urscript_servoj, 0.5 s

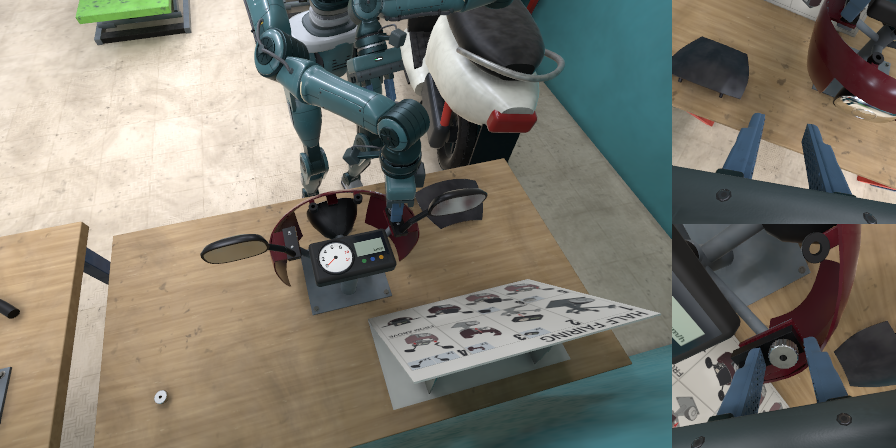R joints 66 11 -42 46 -137 93 138, 646 -171 220, 12 5 -99, -89 45 -9, 37. L joints 79 2 -95 106 -141 96 101, 428 -82 258, 64 -3 -77, -5 -100 0, 36. Torso joints 482. Base. Camera 904 -435 786, -43 21 -88, 43 90 1
servoj([1.1547, 0.1916, -0.7367, 0.8115, -2.3838, 1.6172, 2.4005]) # right
rq_move(169) # right
servoj([1.3743, 0.0328, -1.6635, 1.8506, -2.4639, 1.6725, 1.7616]) # left
rq_move(171) # left
set_torso([0.482])
set_base([0.000, 0.000, 0.0000])

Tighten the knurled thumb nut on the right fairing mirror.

servoj([1.1812, 0.2236, -0.8433, 0.8216, -2.2811, 1.5898, 1.4825]) # right
set_base([0.000, 0.000, 0.0002])
